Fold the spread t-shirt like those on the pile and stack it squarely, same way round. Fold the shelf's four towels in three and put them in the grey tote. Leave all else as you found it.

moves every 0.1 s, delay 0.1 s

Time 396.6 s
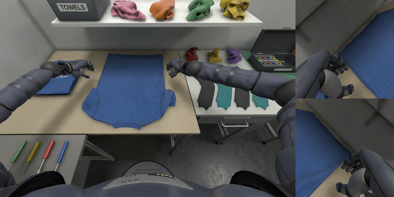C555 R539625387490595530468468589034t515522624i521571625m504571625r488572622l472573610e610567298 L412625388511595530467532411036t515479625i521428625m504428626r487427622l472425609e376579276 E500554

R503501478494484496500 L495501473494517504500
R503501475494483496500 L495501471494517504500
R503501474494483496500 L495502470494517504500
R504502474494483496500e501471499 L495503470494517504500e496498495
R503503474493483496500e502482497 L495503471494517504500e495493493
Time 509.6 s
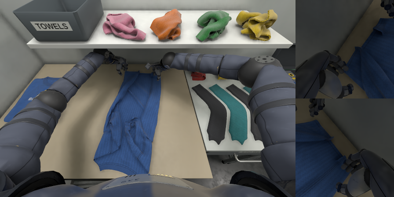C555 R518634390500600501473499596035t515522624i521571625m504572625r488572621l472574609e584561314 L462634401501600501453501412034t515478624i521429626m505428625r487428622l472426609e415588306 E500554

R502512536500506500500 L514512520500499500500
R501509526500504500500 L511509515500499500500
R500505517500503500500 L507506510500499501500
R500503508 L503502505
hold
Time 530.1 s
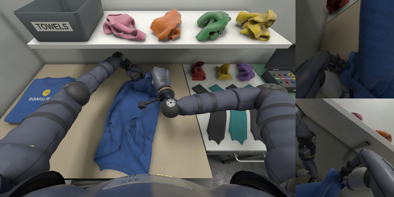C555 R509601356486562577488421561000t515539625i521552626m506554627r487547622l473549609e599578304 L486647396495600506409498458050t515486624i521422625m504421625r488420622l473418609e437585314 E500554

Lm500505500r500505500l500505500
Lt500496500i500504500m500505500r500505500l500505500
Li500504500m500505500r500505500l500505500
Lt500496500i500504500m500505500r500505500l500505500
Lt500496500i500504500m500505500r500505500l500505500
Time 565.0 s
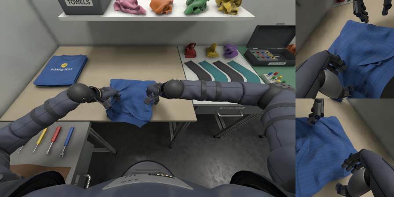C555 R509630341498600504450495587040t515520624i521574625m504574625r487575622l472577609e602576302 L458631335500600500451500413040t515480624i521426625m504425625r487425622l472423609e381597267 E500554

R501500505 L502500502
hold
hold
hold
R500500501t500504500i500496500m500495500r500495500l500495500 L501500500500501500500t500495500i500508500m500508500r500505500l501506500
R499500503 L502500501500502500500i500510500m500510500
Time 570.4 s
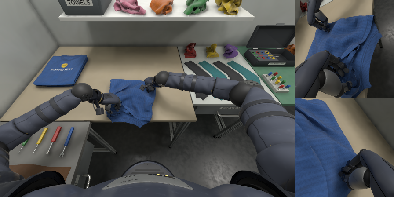C555 R505647368500600500453500588000t513547622i521550625m502547624r487547622l472549609e586580309 L455642328488599491422485439020t515471624i521436626m504436625r488435622l473433609e380594268 E500554

L488503487
L488503486
L488503486
L490501487
L492495487
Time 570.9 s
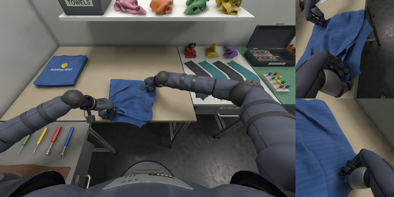C555 R505647368500600500453500588000t513547622i521550625m502547624r487547622l472549609e586580309 L448643321488599491422485439020t515471624i521436626m504436625r487435622l473433609e374589260 E500554

L494489489
L495486492
L495485495500499499500
L496488498501497498500
L497491500502496498500
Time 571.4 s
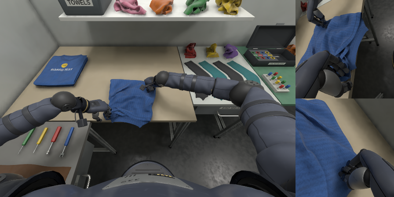C555 R505647368500600500453500588000t513547622i521550625m502547624r487547622l472549609e586580309 L444638316489599491422486439020t515471624i521436626m504436625r487435622l473433609e369581256 E500554

L497492502503496498500
L497493503503495497500
L497494505502495497500
L497494506502495497500
L497495509503495497500
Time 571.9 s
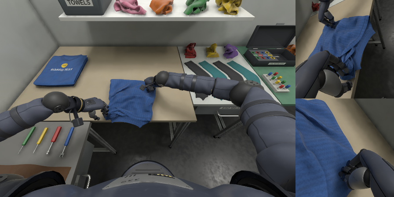C555 R505647368500600500453500588000t513547622i521550625m502547624r487547622l472549609e586580309 L443634317494600495427492432020t515471624i521436626m504436625r487435622l473433609e367577253 E500554

L498496511503495497500
L499498512502495498500
L500499511502496498500
L500499510502497499500
L499500507501498499500
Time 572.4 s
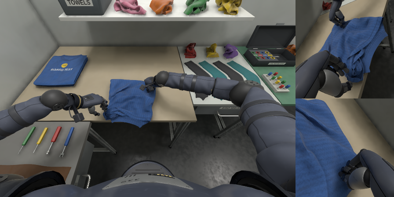C555 R505647368500600500453500588000t513547622i521550625m502547624r487547622l472549609e586580309 L442632323499600499433499426020t515471624i521436626m504436625r487435622l473433609e367577252 E500554

L500500504
hold
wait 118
Li500499500m500499500r500499500l500499500
L501500501500498500500t500502500i500498500m500498500r500498500l500498500
L503500503500496500500
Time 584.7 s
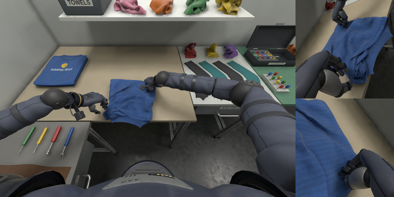C555 R505647368500600500453500588000t513547622i521550625m502547624r487547622l472549609e586580309 L442632325500600500435500424020t515471624i521436626m504436625r487435622l473433609e368578253 E500554

L506500505500494500500
L508501506500492500500
L509501507500490500500
L509502508500489500500
L510503509500489500500
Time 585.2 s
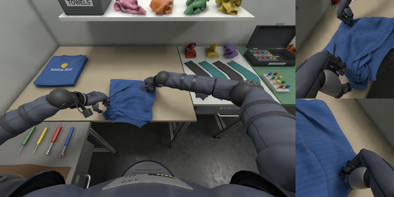C555 R505647368500600500453500588000t513547622i521550625m502547624r487547622l472549609e586580309 L445632328500600500445500417024t515473624i521434626m504434625r487433622l473432609e370584256 E500554

L510504508500489500500
L509506508500488500500
L509509508500489500500
L507513505500491501500
L504516503500494501500
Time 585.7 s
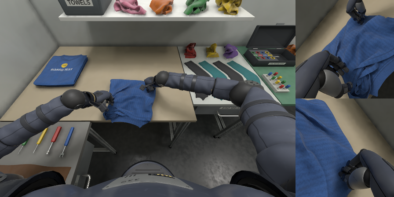C555 R505647368500600500453500588000t513547622i521550625m502547624r487547622l472549609e586580309 L450635332501600499464500407024t515473624i521434626m504434625r487433622l473432609e377594261 E500554

L501515501500497500500e503506499
L500512500e500502498
L499507500e500501499
Le500500499
hold
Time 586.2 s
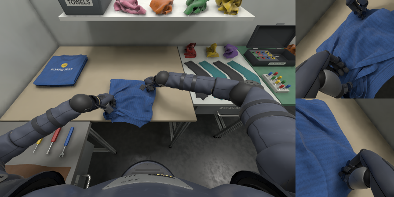C555 R505646368500600500453500588000t513547622i521550625m502547624r487547622l472549609e586580309 L451641333500600499469500405024t515473624i521434626m504434625r487433622l473432609e379598261 E500554

hold
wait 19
Lt500494500i500506500m500504500r500505500l500505500
hold
Li500506500m500504500r500505500
Lt500495500i500506500m500505500r500505500l500505500
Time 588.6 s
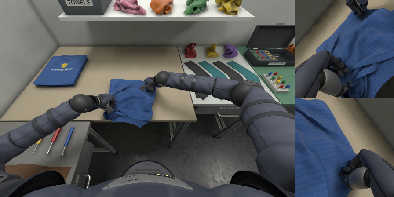C555 R505647368500600500453500588000t513547622i521550625m502547624r487547622l472549609e586580309 L451641333500600500469500405020t515471624i521436626m504435625r487435622l473434609e379598260 E500554

Lt500496500i500506500r500505500l500505500
Lt500496500i500506500m500505500r500505500l500505500
Lt500495500i500507499m500505500r500506500l500505500
Lt500495500i500507499m500505500r500505500l500505500
Lt500495500i500506499m500505500r500506500l500505500
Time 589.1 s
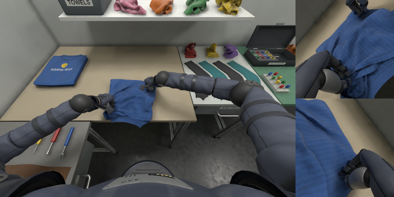C555 R505647368500600500453500588000t513547622i521550625m502547624r487547622l472549609e586580309 L451641333500600500469500405005t515464624i521445626m504442625r487443622l472441609e379598260 E500554

Lt500494500i500505499m500505500r500506500l500505500
Lt501493499m500505500r500506500l500505500
Lt501492499m500505500l500505500
Lt501492498m501501499
Lt503481492i499510496m501505497
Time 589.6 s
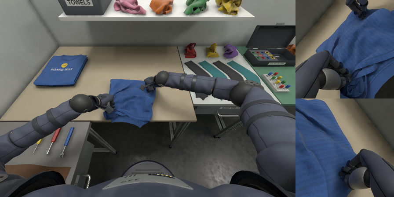C555 R505647368500600500453500588000t513547622i521550625m502547624r487547622l472549609e586580309 L451641333500600500469500405000t514459625i521450626m503449626r487452622l472450609e379598261 E500554

Lt504468485i498517492m501508495
Lt505464480i497521490m501511494
hold
Lt507470483
hold
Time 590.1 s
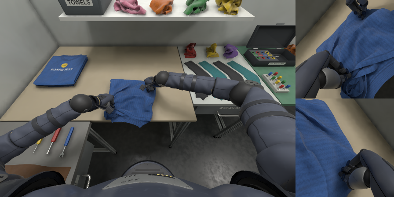C555 R505647368500600500453500588000t513547622i521550625m502547624r487547622l472549609e586580309 L451641333500600500469500405000t512451623i521450626m504451625r487453622l472452609e379598260 E500554

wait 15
Lt506472484l500499500
Lt505482490i498512494m500503497r500496500l499495501
L500500501t503504499i500496499m500493499r499486501l499487501
Lt502518502i500483501m500487501r500482501l499480501
Lt501521503i498483501m500483502r500483500l500485500
Lt501521503i499488500m500488501r501490499l501493499
